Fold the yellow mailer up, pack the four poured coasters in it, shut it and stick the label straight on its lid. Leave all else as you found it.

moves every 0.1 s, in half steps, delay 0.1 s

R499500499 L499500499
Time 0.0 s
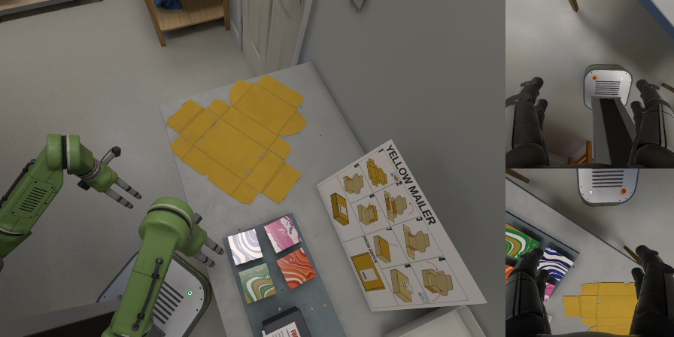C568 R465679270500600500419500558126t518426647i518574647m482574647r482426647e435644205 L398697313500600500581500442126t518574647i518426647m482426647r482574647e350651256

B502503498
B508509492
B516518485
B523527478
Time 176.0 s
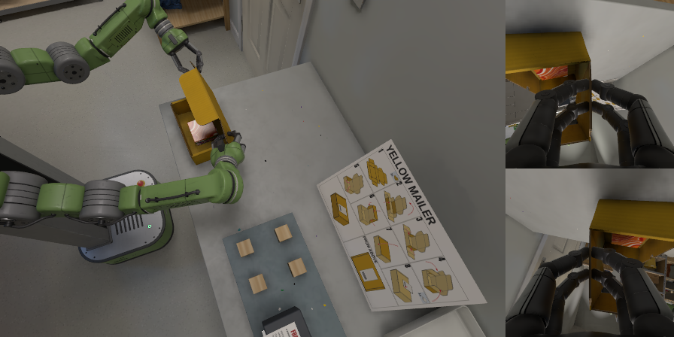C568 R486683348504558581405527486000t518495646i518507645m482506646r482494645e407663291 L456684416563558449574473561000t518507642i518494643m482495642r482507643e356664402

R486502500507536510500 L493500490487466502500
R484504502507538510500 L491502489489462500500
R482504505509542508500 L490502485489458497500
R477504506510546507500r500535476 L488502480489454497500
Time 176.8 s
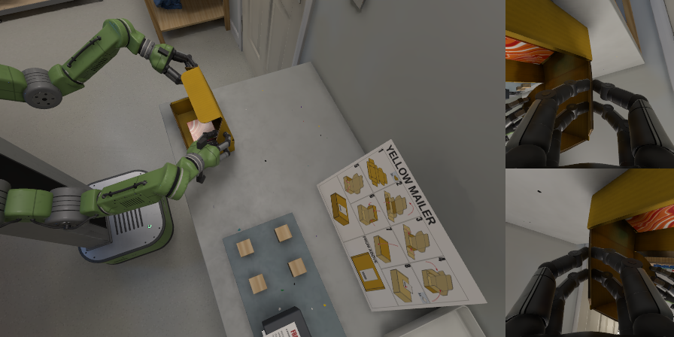C568 R480684349548551571413514548000t518495646i518507645m482506646r482494645e378675291 L453684410585551487523486596000t518508643i518495642m482495642r482507643e334672384

R480506514511546505500 L497504477490454496500
R482504516511546503500 L500504477490454493500
R482504519511548503500 L501504476490454493500
R483504520511548505500 L502504475489454495500
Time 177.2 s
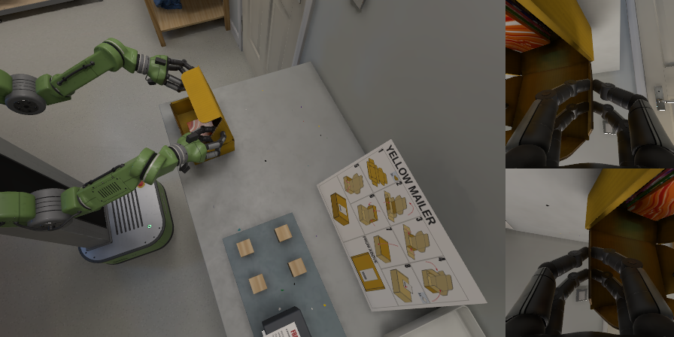C568 R477685351568548555434507575000t518495646i518507645m482506646r482494645e366676290 L453685407587548512490492599000t518508643i518495642m482495642r482507643e326672381

R486504520511546505500 L504502476489454495500
R488504519511542503500 L505502480491456494500
R488504519511538500500 L505504483493460493500
R489504517510534498500 L505504483494464492500
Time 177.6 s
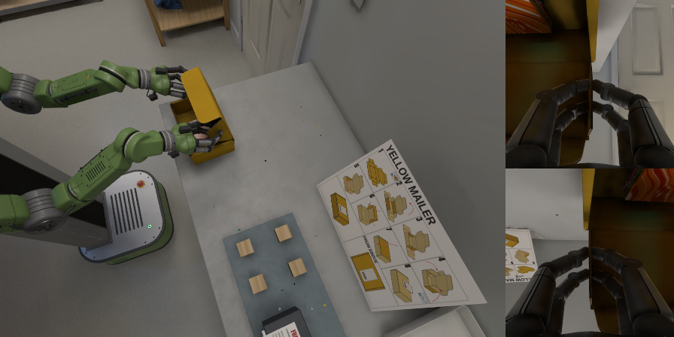C568 R475685354581546535460500592000t518495646i518507645m482506646r482494645e363676290 L453685403581546536460500592000t518508643i518495642m482495642r482507643e327673381

R489504517510534498500 L505504483494466492500t501481489i500526484
R486510512514526491500 L498510484497474483500
R483518503518516479500 L490518487504482473500
R479526496518508467500 L480526489512492464500
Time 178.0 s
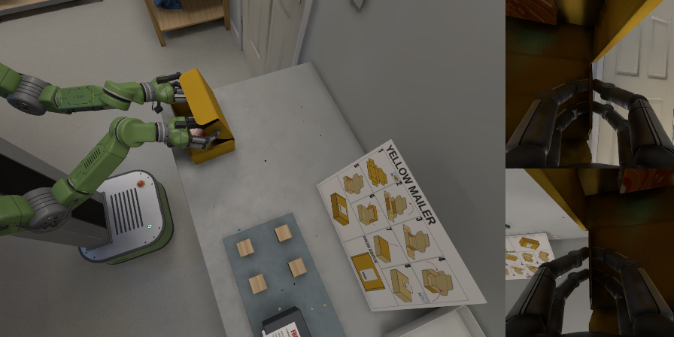C568 R473687355590537523478493597000t518495646i518507645m482507646r482494645e361678289 L453687401578537551443507582000t519508643i518495642m482495642r482507643e329675381

R477532492519502460500 L477532489518498459500
R481534490515496459500 L479534493521504461500
R484534490511490460500 L483534497522508466500
R489530492507488470500 L487528499519510474500
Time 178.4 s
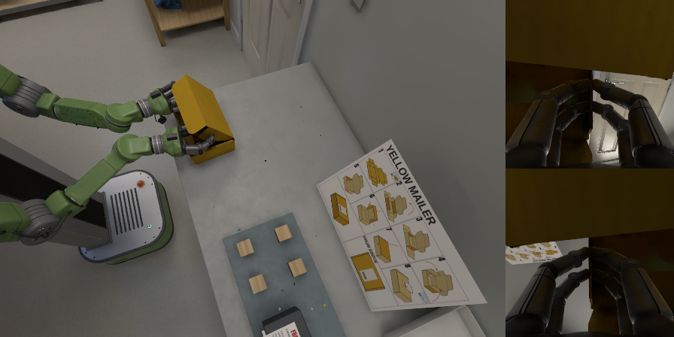C568 R469692353596507527474490596000t518495646i518507645m482507646r482495645e355683282 L449692399585508552447510584000t519508643i518495642m482494642r482507643e321680383

R493518499504492484500 L493516499
hold
hold
R499502501
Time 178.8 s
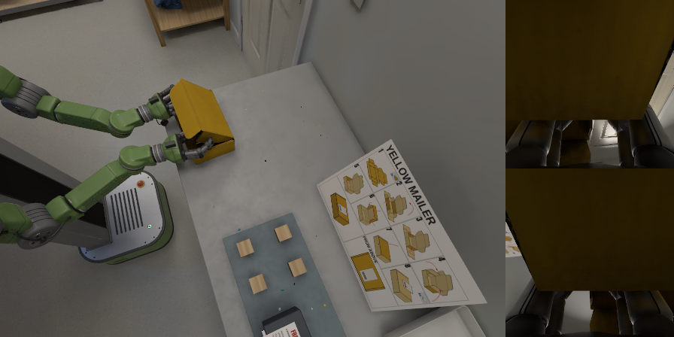C568 R468694353595500530470491595000t518495646i518507645m482507646r482494645e354684281 L448694399587500550450509586000t519508643i518495642m482495642r482507643e319681383

Lt500489494i500515492m500517490r500482490
Rt500528481i500462472 Lt500499499i500502499m500502499r500498499
Lt500501500i500499500m500499500r500501500
Lt500501500i500499500m500499500r500501500
L489500495i500499500m500499500
L466500481
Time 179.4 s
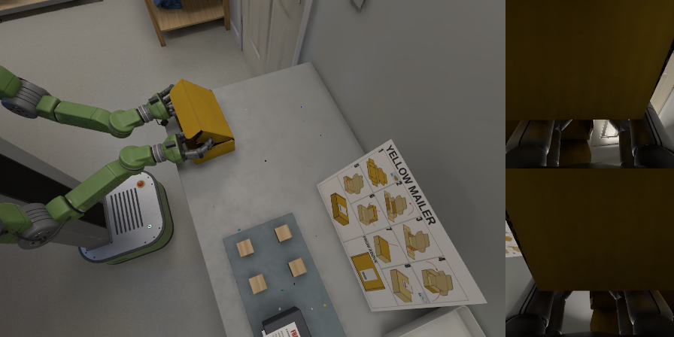C568 R468694353595500530470491595000t518495646i518507645m482507646r482494645e354684281 L447694399587501550450509586002t519511643i518493643m482493643r482510644e319681383

L444500468
L437498464t500499499
L437498464t500499500r500497499
L439500466t500499500
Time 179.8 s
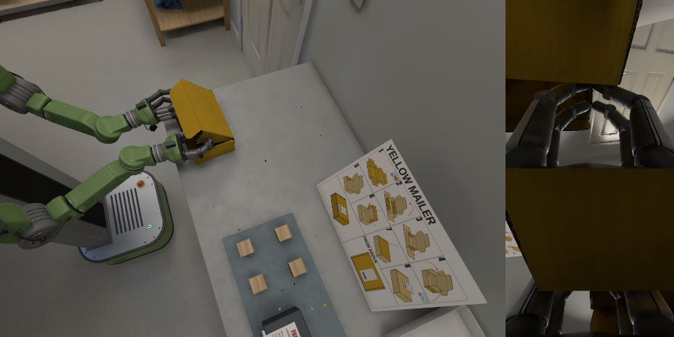C568 R468694353595500530470491595000t518495646i518507645m482507646r482494645e354684281 L435694392587501550450509586001t519510643i518493643m482493643r482510644e311680388

L439492474499504510500t500502501i500495501m500496501r500502500
L442476491496512530500t500505503i500492503m500493503r500505502
L451456502491514547500t500506503i500492503m500493503r500506502
L460440503487514551500i500494502m500494502r500505502
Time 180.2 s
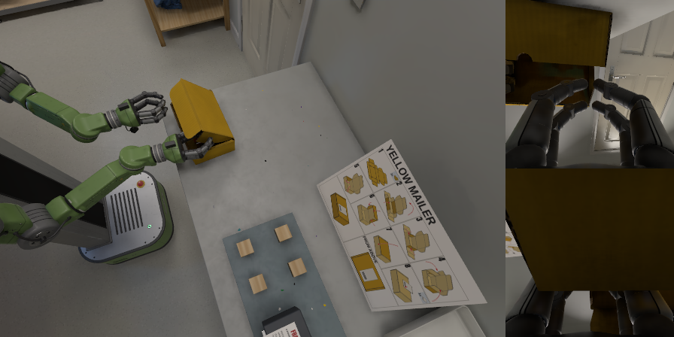C568 R468694353595500530470491595000t518495646i518507645m482507646r482494645e354684281 L423690389588520544455503589012t519514645i518487645m482487645r482513645e300673396

L472426498484512551500t500503501e487468487
L486414492480506550500m500498501r500502501e535498464
L496408487480502550500m500499501e584512448
Re500498500 L498406487480502550500e618496442
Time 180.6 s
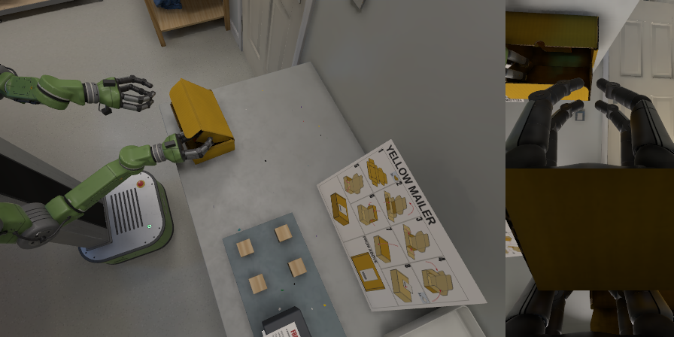C568 R468694353595500530470491595000t518495646i518507645m482507646r482495645e354684281 L419674387576555534459500591017t519517646i518484646m482483647r482516646e305670390

L498420490482500541500
L499454496492500523500
hold
hold
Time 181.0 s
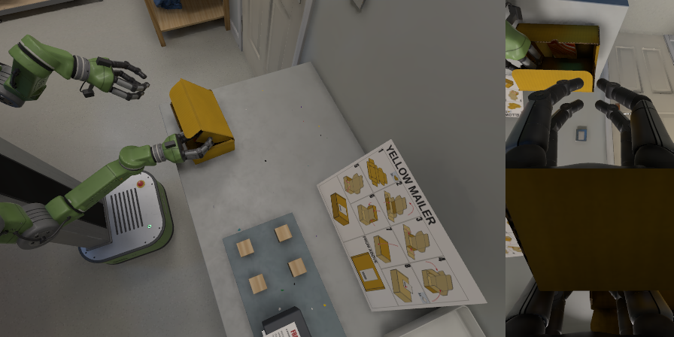C568 R468694353595500530470491595000t518495646i518507645m482507646r482495645e354684281 L418664385565570528460500592017t519517646i518483646m482483647r482517647e319667384

L500500503
L508498500500508506500t500505500i500494501m500495500r500506500
L524498495503528517500t500511500i500489501m500489500r500511500
L537496491505544524500t500515500i500484500m500484500r500516500
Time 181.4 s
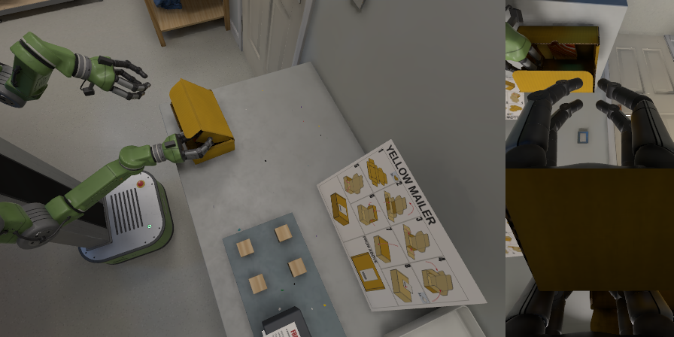C568 R468694353595500530470491595000t518495646i518507645m482507646r482495645e354684281 L421664385563574524468497595028t519522646i518479647m482479647r482522647e323666382

L542496491506550528500t500517500i500482500m500482500r500517500
L542494491505550530500t500517500i500482500m500482500r500518500
L542494491505550530500t500512500i500487500r500513500
L542494491505552527500
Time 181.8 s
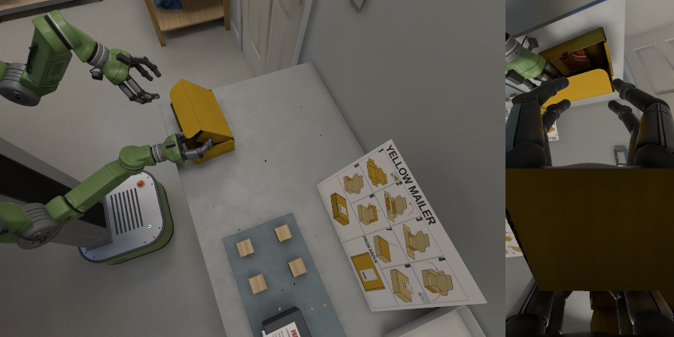C568 R468694353595500530470491595000t518495646i518507645m482507646r482495645e354684281 L429663382551586505506490599069t519543647i518458647m482458647r482542647e338659381

Ri500462473m500463473r500534477 L542496491505552527500e585458507
Re500504500 L542496491506550528500e588456507
Re499506499 L544496489506550528500e584446506
Re500506500 L544496487505550527500e579438504
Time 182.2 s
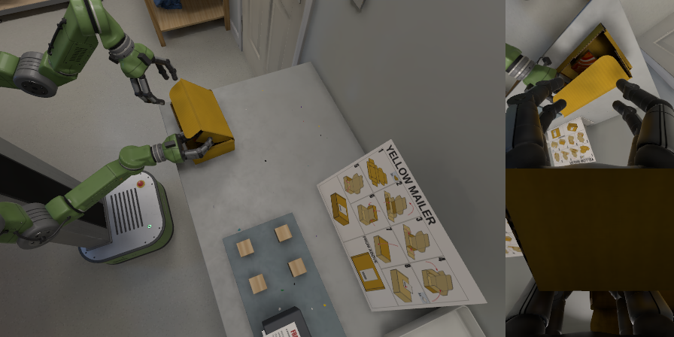C568 R468694353595500530470491595000t518495646i518507645m482507646r482495645e354685281 L438663380531595493545492589073t519545647i518455647m482456647r482545647e356648382

L542496488505550527500
L542498488506550528500m500499500
L542498488506550528500
L544502487506550528500
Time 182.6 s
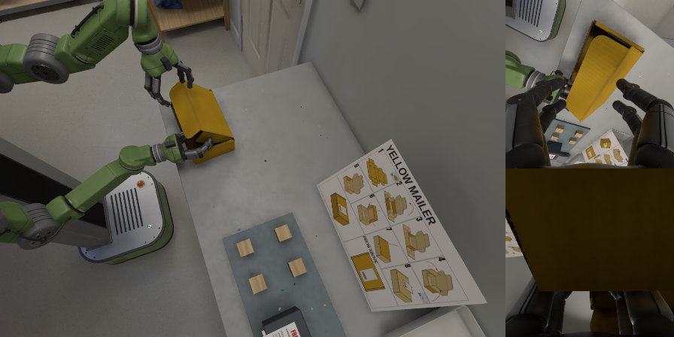C568 R468694353595500530470491595000t518495646i518507645m482507646r482495645e354685281 L447662378507599489575502566074t519545647i518455647m482455647r482545647e373633382

L544506487505548527500
L541522489505542524500
L537550497504528515500
L525566500502516507500e535532495
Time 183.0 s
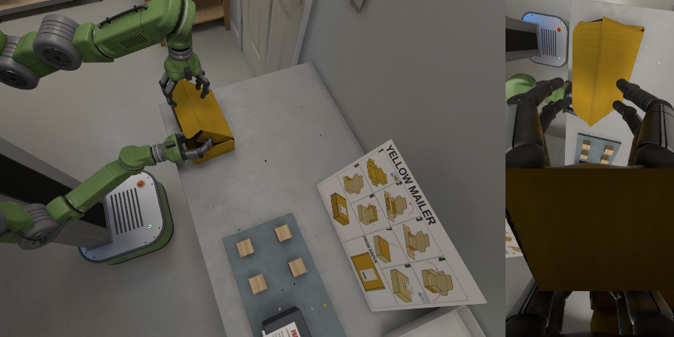C568 R468694353595500530470491595000t518495646i518507645m482507646r482495645e354685281 L456667376486599493590516541074t519545647i518455647m482455647r482545647e390623381

L510560501e510534498
L501544501
L497538500
L497532500
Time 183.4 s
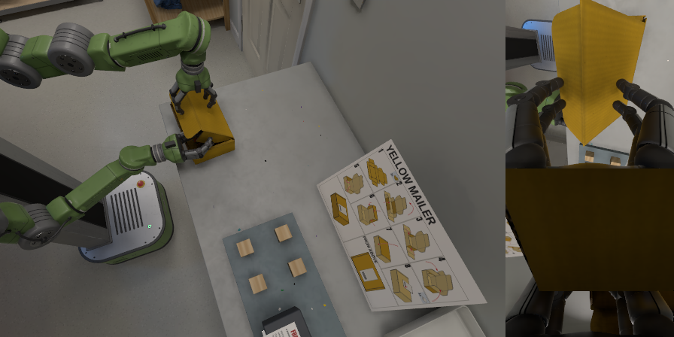C568 R468694353595500530470491595000t518495646i518507645m482507646r482495645e353685281 L457677376485599494591516538074t519545647i518455647m482455647r482545647e391629381

L497516500
hold
hold
hold
hold
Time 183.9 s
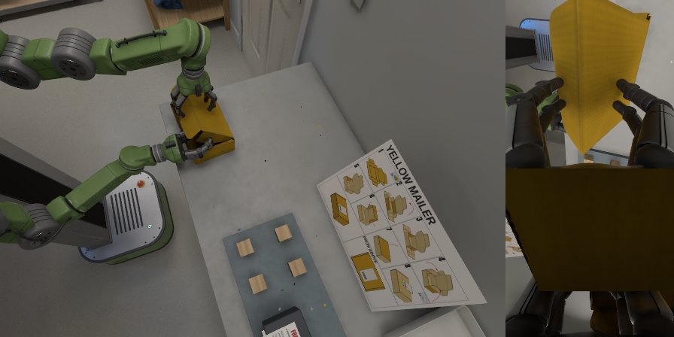C568 R468694353595500530470491595000t518495646i518507645m482507646r482495645e354685281 L457680376485599494591516539074t519545647i518455647m482455647r482545647e391631381

L499502501m500500499
hold
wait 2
Rt500517490i500477487m500477487r500520489 Lt500495500m500505501r500495500
Rt500502499i500497499m500497499r500502499 Lt500493499i500510499m500511500r500490499
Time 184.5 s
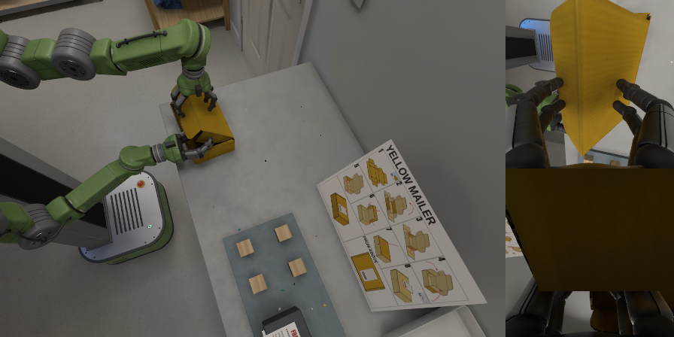C568 R468694353595500530470491595000t518495646i518507645m482507646r482494645e353685281 L457680376485599494591516539074t519545647i518455647m482455646r482545647e391631381

Rt500499500i500501500m500501500r500499500 Lt500494500m500510500
Rt500499500i500501500m500501500r500499500 Lt500494500i500511499m500511499r500491499
Rt500499500i500502500m500501500r500499500 Lt500501500i500500501m500499500r500503500
Rt500499499i500502499m500502499r500499499 Lt500503500i500498501r500505501
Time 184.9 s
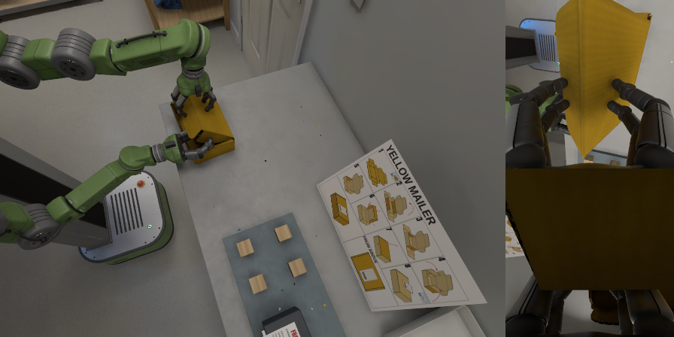C568 R468694353595500530470491595001t518491647i518508646m482509646r482492646e354685281 L457680376485599494591516539058t519537646i518463646m482463646r482535646e391631381

Rt500494499i500507500m500507499r500493499 Li500497501r500506501
Rt500493499i500506501m500506500r500492500 Li500498500r500503500
Rt501493500r500494501 Lr500501500
Ri500502501m500502501 Lr500499500
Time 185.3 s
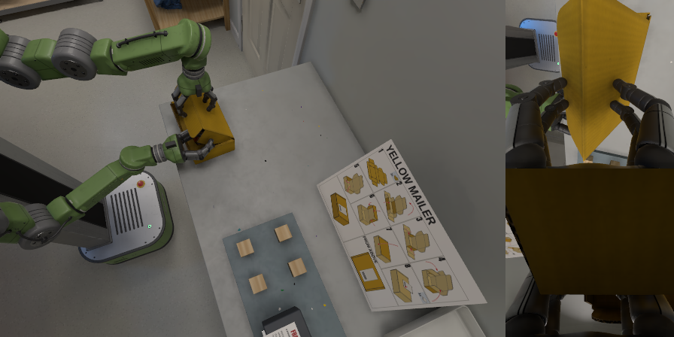C568 R469694353595500530470491595015t518483646i518514646m482515646r482485646e354685281 L458680376485599494591516539065t519540646i518459647m482460646r482541647e391631381

R482498496 Lr500499500
R450498485t500502500 Li500501500
R423498476 Lm500501500
R413498474t500501500i500499500m500498500r500502500
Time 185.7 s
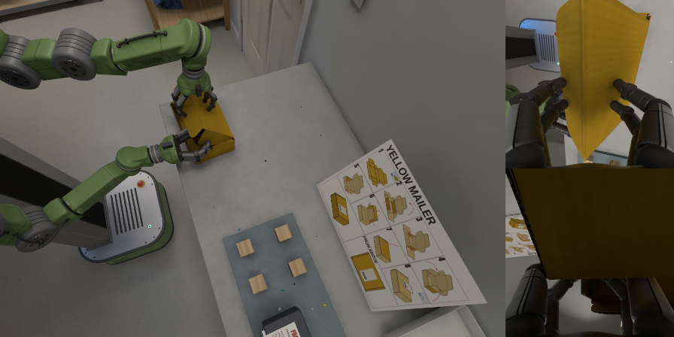C568 R462694351595501530470491595017t519482646i518515646m482516646r482483647e349684274 L458680376485599494591516539065t519540646i518459647m482459646r482540647e391631381

R427494474497498503500t500506498i500489496m500489496r500512496e484490465 L491506497503500494500e489508497
R452488475492496511500t500501500i500501500m500501500r500501500e474480455 L483520495507500487500e463530492
R470482476488494519500m500503501e473476468 L477532492510500479500e443556490
R476480479486492520500e473474476 L474538492511500474500
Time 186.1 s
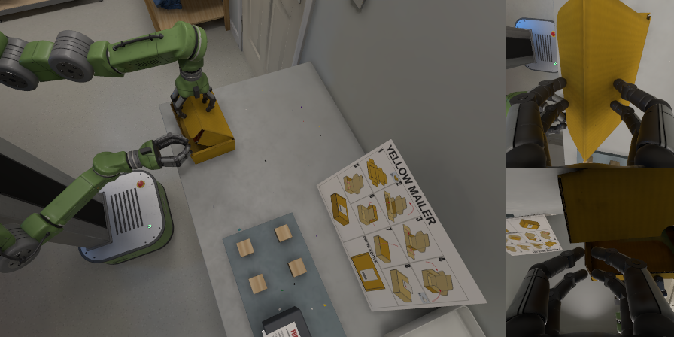C568 R449693346594508532469492595010t519485646i518512645m482512645r482488645e342679264 L456682376492600497592509539065t519540646i518459647m482460646r482540646e384637379

R477482481485492521500 L477540492512500470500
R478480479485492521500 L479540493514500469500
R477480481485492521500r500499500 L479542493514500469500t500499501
R477482481485494521500 L482542493514500469500
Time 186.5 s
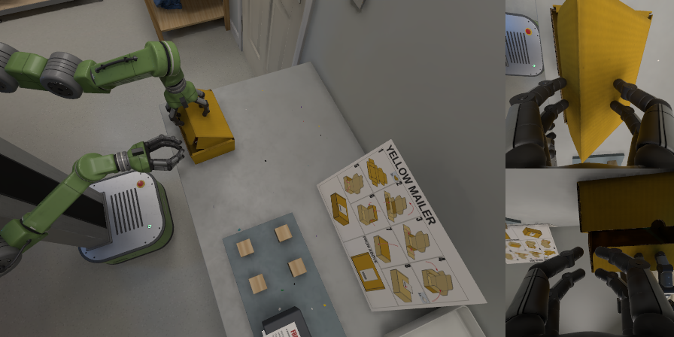C568 R444690341590526535464497593015t519484646i518516646m482515647r482485647e337675261 L452689374514599506591484539065t519540646i518459647m482460646r482540646e369653377

R481486485488494519500 L483534495511500474500i500502500
R490492493 Li500502499
Li500501500
L499504501500500500500r500498501
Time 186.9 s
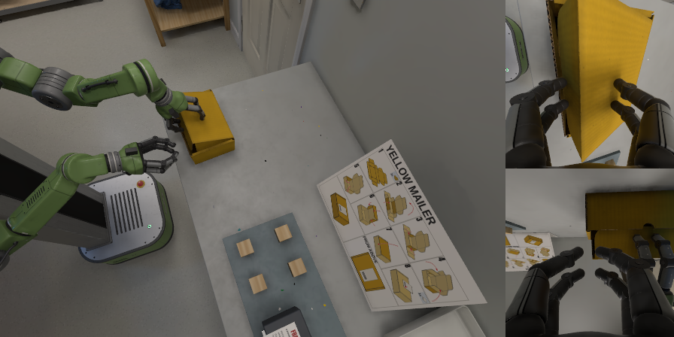C568 R441688339585537536461500592015t519484646i518516646m482515647r482484647e335673261 L450694373529595512587469537065t519541647i518460646m482460646r482541646e361660376

Lt499498499
Lt499498499r500498500
Lr500497500
Lt500498500
Re497490503
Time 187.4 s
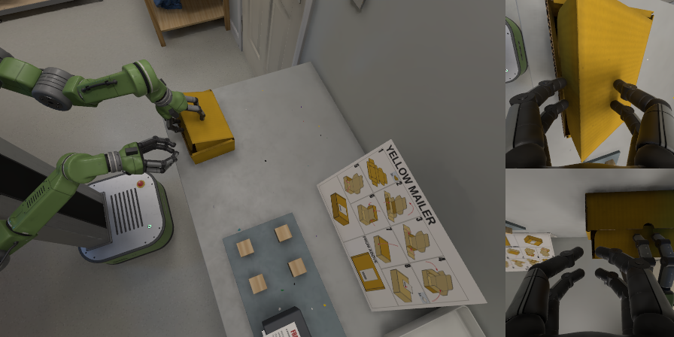C568 R441688339585537536461500592015t519484646i518516646m482515647r482484647e335673261 L450694373529595513587468537065t518541646i518459647m482460646r482541647e360660376

R500500500
R499500499 Lt501497500i500502500
hold
Li500502499
L499502501499500501500
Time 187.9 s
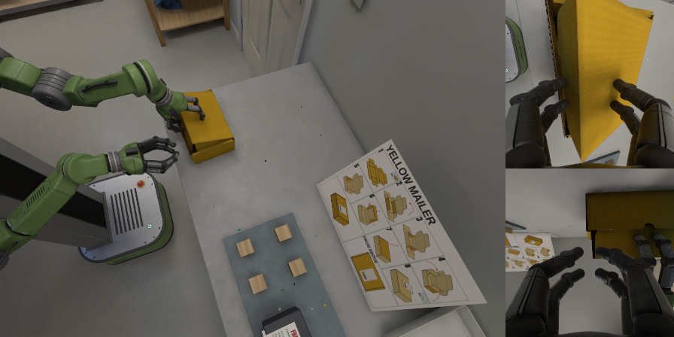C568 R441688338585537536461500592015t519484646i518516646m482515647r482484647e335672261 L450694373529595513587468537064t519540647i518460647m482460646r482541647e360660376

L500500503495500514500m500501501
L500498503489500526500i500502500r500497500
L501496501486500531500m500501500r500497499
L497498500486500534500
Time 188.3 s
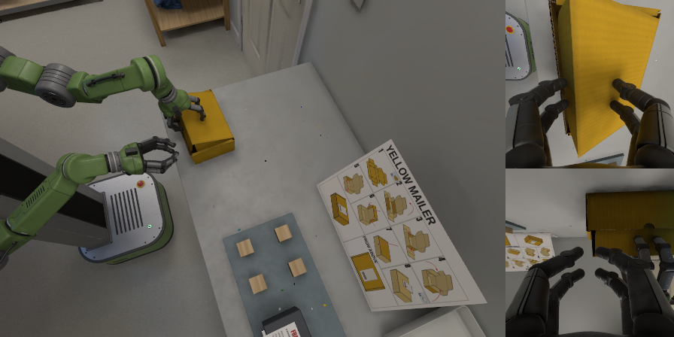C568 R441688338585537536461500592015t519484646i518516646m482515647r482484647e335672261 L450694373515599506591484538062t519539647i518461646m482460647r482540647e368654377

L489500497486500531500t500499500i500500501m500500499
L480504495488500530500t499500500
L474510492490500524500i500499500m500499500
L474516492492500517500t500501500
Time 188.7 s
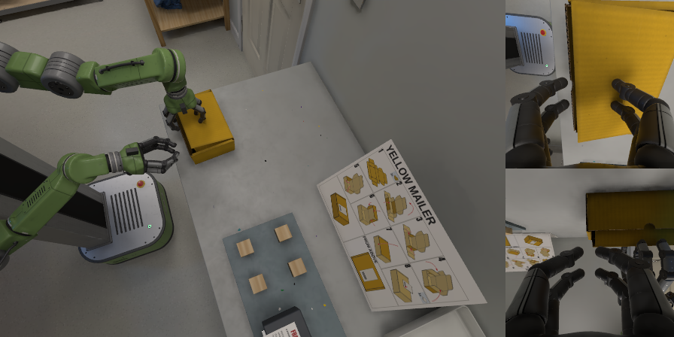C568 R441688338585537536461500592015t519484646i518516646m482515647r482484647e335672261 L447695372494600498592506539062t518538647i518461647m482460646r482541646e375646378

L477524492495500511500r500496500
L484528493t500501500r500496501
L490520496t500501500
Lr500501500
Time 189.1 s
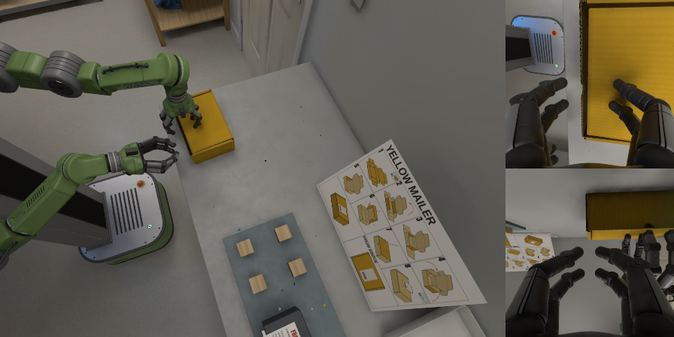C568 R441688338585537536461500592015t519484646i518516646m482515647r482484647e335672261 L444699371490599496591511539064t518540646i518460646m482460647r482538646e374647378

L496508499r500501500
Lr500501500
hold
Lr500502501
Lt500499500
hold
R500498500499500501500 L496502501r500503501
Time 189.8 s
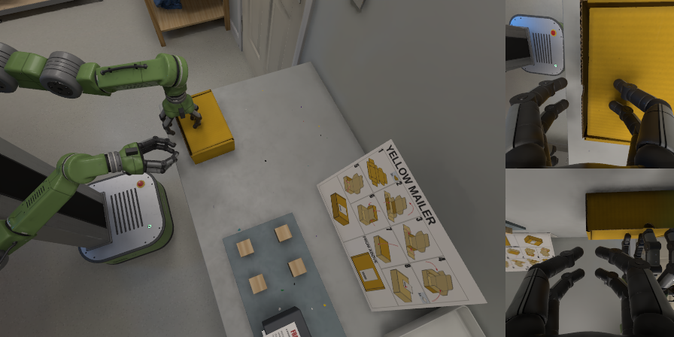C568 R441688338585537536461500592015t519484646i518516646m482515647r482484647e335672261 L444699371490599496591511539065t518541646i518460646m482460647r482538646e374647378

R500490506496500510500 L492472514t500498501
R502480513493500518500 L488438533501500499500t500499501r500503501
R499474518490500524500 L488432561504500490500r500501500
R496476518489500526500 L484452585508500483500t500501499r500499499
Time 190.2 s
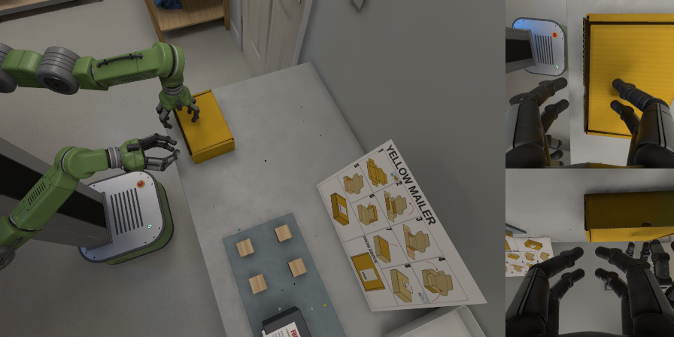C568 R442685340581548534461499592016t519484646i518516646m482515647r482484647e339673265 L442689377493600497592508539063t518539647i518460646m482460647r482541647e371643381

R496476518489500526500 L483468598510500479500t500501499
R499474518489500526500 L483472601511500477500
R502474518489500526500 L483474601511500477500
R504478515488500527500 L483476595511500477500
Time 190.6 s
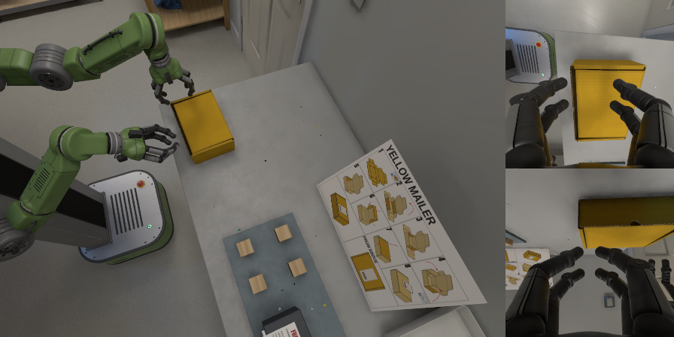C568 R441681344570565530461499592016t519484646i518516646m482515647r482484647e349673276 L439683398509599504592490539064t518540646i518460646m482460647r482540646e362649386

R526486511485500533500 L479484577507500484500
R550492506482500541500 L475490554504500493500
R565494502481500546500 L474494541503500497500
R566494500481500546500 L474496539503500497500
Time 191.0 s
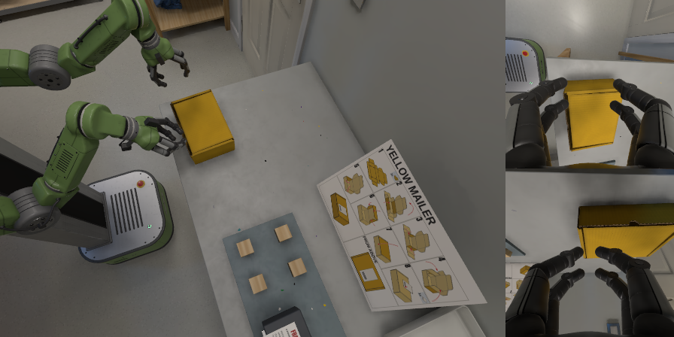C568 R450679346549585521461500592016t519484646i518516646m482515647r482484647e367668293 L435681412518598507590481538064t518540646i518460646m482460647r482540646e357652389

R566496500481498546500 L471496539
R561496500481498543500 L472494537503500497500
R538496498486500528500 L481496523
Re526466511
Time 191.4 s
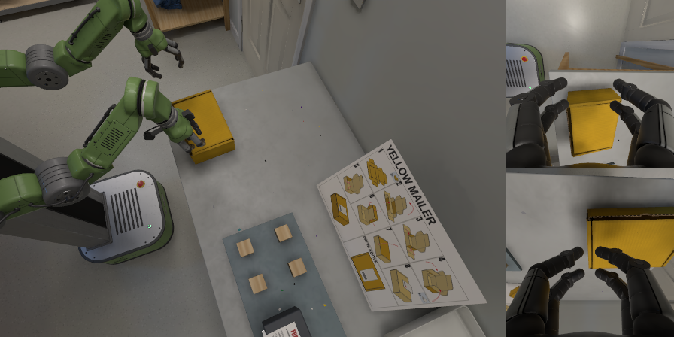C568 R462679346523597510461500592016t519484646i518516646m482515647r482484647e388653305 L430680419520598508590479538064t518540646i518460646m482460647r482540646e353653390

hold
hold
L499498499
hold
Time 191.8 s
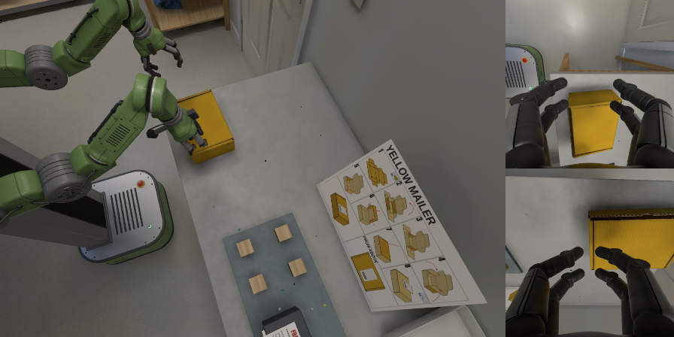C568 R461679346522597510461500592016t519484646i518516646m482515647r482484647e388653304 L430680419520598508590479538064t518540646i518460646m482460647r482540646e353653390

R500502500
R501502499
hold
hold
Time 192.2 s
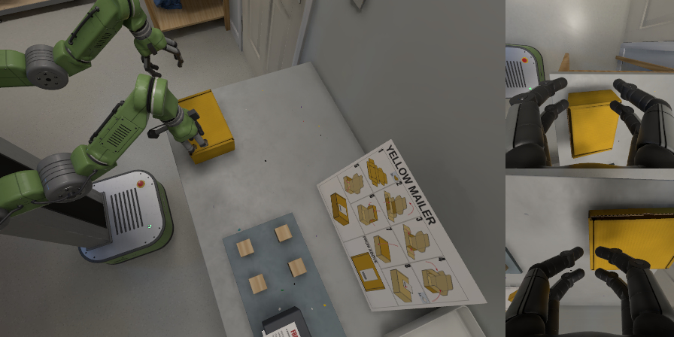C568 R462679346522597509461500592016t519484646i518516646m482515647r482484647e388653305 L430680419519598508590479538064t518540646i518460646m482460647r482540646e353653390

R496498499
hold
B498497500
B492487500
